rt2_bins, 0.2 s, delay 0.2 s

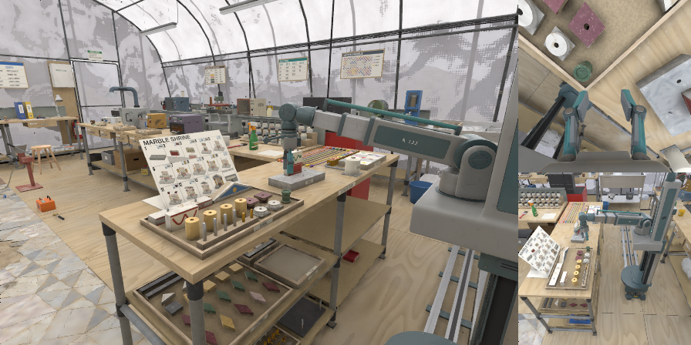R 628 174 1001, 0 -1 -100, 76 -65 1, 54. Base. Camera -16 1086 1294, 64 -72 -27, -75 -66 0

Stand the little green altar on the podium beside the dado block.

0 126 131 119 128 128 128 112 128 128 128
